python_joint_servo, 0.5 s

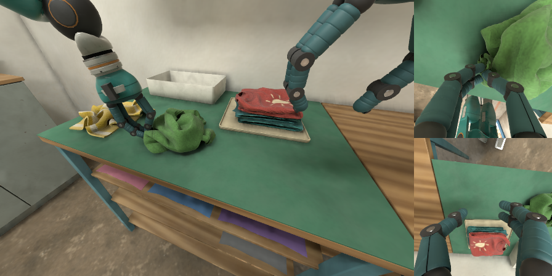R joints 98 35 -74 102 90 -87 -24, 407 14 189, 8 3 -100, -38 93 -1, 56, tips 0 -37 145, 12 36 147, -12 36 147. L joints 56 98 -76 124 -95 47 -10, 339 362 48, 14 -17 -98, 62 -75 22, 0, tips 0 6 146, 12 -4 148, -12 -5 147. Torso joints 484. Base. Head 34 37. Camera 180 49 254, 66 45 -60, 57 -82 0
right.servo_j([1.707, 0.606, -1.287, 1.781, 1.572, -1.522, -0.426])
right.gripper.move(0.056)
right.move_thumb(0.000, -0.037, 0.145)
right.move_index(0.012, 0.036, 0.147)
right.move_middle(-0.012, 0.036, 0.147)
left.servo_j([0.981, 1.710, -1.332, 2.158, -1.657, 0.816, -0.174])
left.gripper.move(0.000)
left.move_thumb(0.000, 0.006, 0.146)
left.move_index(0.012, -0.004, 0.148)
left.move_middle(-0.012, -0.005, 0.147)
torso.move(0.484)
base.move(0.000, 0.000, 0.000)
head.move(0.601, 0.649)

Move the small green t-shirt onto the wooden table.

right.move_index(0.012, 0.037, 0.147)
left.servo_j([1.058, 1.804, -1.250, 2.227, -1.543, 0.929, -0.212])
left.move_thumb(0.000, -0.024, 0.128)
left.move_index(0.012, 0.019, 0.134)
left.move_middle(-0.012, 0.017, 0.135)
